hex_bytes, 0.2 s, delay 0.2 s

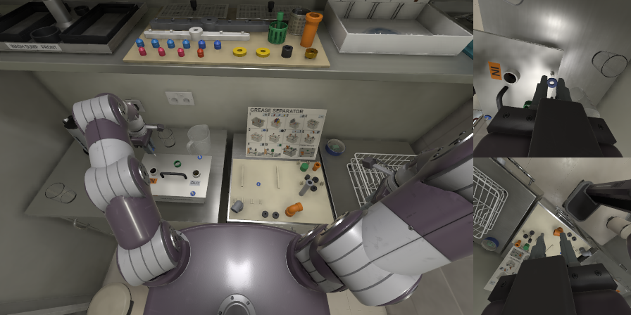R 406 549 192, 0 100 0, -68 0 -73, 31. L -396 690 506, 0 100 1, 2 -1 100, 20. Base. Camera 907, 0 83 55, 100 0 0

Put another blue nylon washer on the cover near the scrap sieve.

800800800800800800AB08007FE8C0800800800FFF800800800
